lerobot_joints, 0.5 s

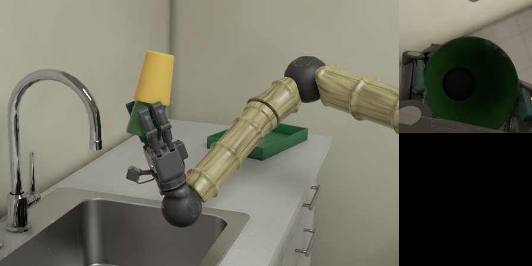R joints 101 49 54 108 -79 102 -24, 767 -238 284, 33 10 94, -47 88 7, 72. Torso joints 613. Camera 504 1054 598, 11 -96 -26, -99 -12 3
{"j1.pos": 100.7, "j2.pos": 49.2, "j3.pos": 54.4, "j4.pos": 107.9, "j5.pos": -78.9, "j6.pos": 102.1, "j7.pos": -23.7, "grip.pos": 64, "t1.pos": 613.2}

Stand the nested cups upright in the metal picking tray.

{"j1.pos": 101.1, "j2.pos": 49.3, "j3.pos": 53.8, "j4.pos": 107.7, "j5.pos": -79.7, "j6.pos": 101.9, "j7.pos": -25.7, "grip.pos": 59, "t1.pos": 613.2}
